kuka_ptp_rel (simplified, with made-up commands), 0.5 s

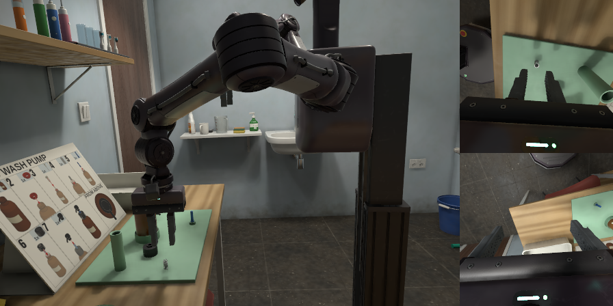R joints 161 38 -128 118 -79 51 157, 381 -184 363, 0 0 -100, 0 100 0, 110. L joints 115 63 -130 106 -70 6 52, 446 343 84, 0 0 -100, 98 21 0, 29. Torso joints 760. Base. Camera 165 951 415, 18 -96 -21, -98 -18 -5

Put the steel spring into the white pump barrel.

R: PTP_REL {A1 0.13, A2 -0.04, A3 0.12, A4 0.03, A5 -0.09, A6 0.14, A7 0.05}
L: PTP_REL {A1 -2.30, A2 0.13, A3 0.30, A4 -0.69, A5 1.44, A6 -1.20, A7 -0.58}
